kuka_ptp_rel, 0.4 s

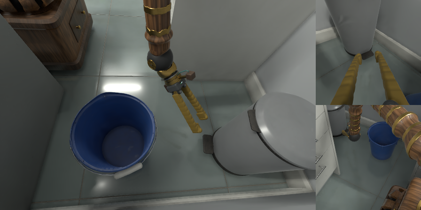R joints 35 89 81 11 -43 164, 892 -653 166, 57 -55 -61, -58 -80 19, 60. Camera 644 -876 742, 11 47 -87, 99 -6 9

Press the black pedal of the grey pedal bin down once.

PTP_REL {A1 -0.68, A2 -2.25, A3 5.50, A4 0.43, A5 -3.32, A6 0.82}
GRIP(113.0)
